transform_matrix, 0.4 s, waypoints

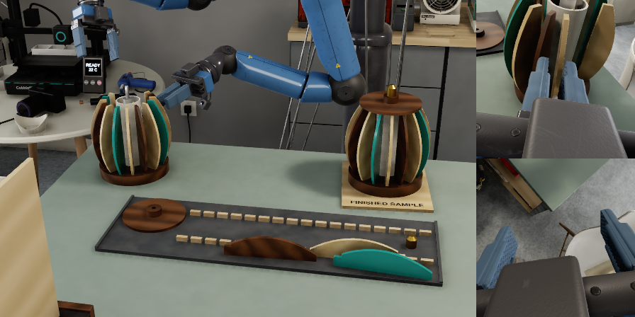R 599 199 1072, -17 50 -85, 61 73 31, 94. L 398 369 1006, 59 78 -21, 79 -61 -3, 17. Base. Camera 117 1900 1593, 6 -90 -43, -100 -6 -2
right matrix: -0.770 0.615 -0.171 0.599 0.468 0.726 0.504 0.199 0.434 0.308 -0.846 1.072; gripper: 0.094
left matrix: 0.154 0.794 0.588 0.398 0.145 -0.607 0.781 0.369 0.977 -0.035 -0.209 1.006; gripper: 0.017
base: 0.000 0.000 0.000

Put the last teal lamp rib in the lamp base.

right matrix: -0.770 0.615 -0.171 0.599 0.468 0.726 0.504 0.199 0.434 0.308 -0.846 1.071
left matrix: 0.359 0.843 0.399 0.364 0.233 -0.496 0.837 0.403 0.904 -0.208 -0.375 1.032
